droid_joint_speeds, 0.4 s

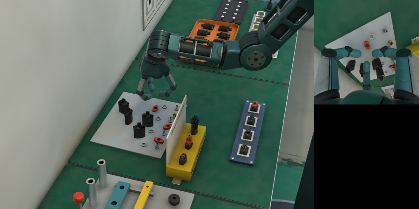R joints -61 26 74 -37 -86 -111, 365 376 64, 0 0 -100, -98 17 0, 29, tips 0 -23 136, 20 11 137, -20 11 137. Torso joints 739. Base. Camera -737 895 979, 71 -34 -62, -43 -90 0

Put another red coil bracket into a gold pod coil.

[0.00, 0.00, -0.22, -0.01, 0.18, 0.14, 0.80, 0.000, 0.000, 0.000, 0.000, 0.000, 0.000, 0.000, 0.000, 0.000, 0.000, 0.000, 0.000, 0.000]
